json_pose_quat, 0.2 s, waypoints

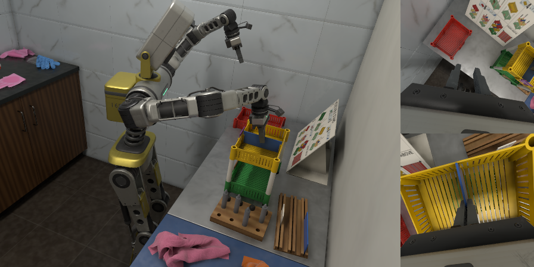R 547 -48 233, 25 -6 -97, -23 -97 0, 3. L 407 332 440, 42 7 -91, 18 -98 0, 30. Base. Camera 399 -1223 936, -8 85 -52, 99 15 9
{"right": {"position": [0.547, -0.048, 0.233], "rotation": [0.017, 0.985, -0.116, 0.127], "gripper": 0.003}, "left": {"position": [0.407, 0.332, 0.440], "rotation": [0.018, -0.972, -0.087, -0.215], "gripper": 0.030}, "base": [0.000, 0.000, 0.000]}

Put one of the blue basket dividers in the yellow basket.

{"right": {"position": [0.547, -0.048, 0.228], "gripper": 0.000}}
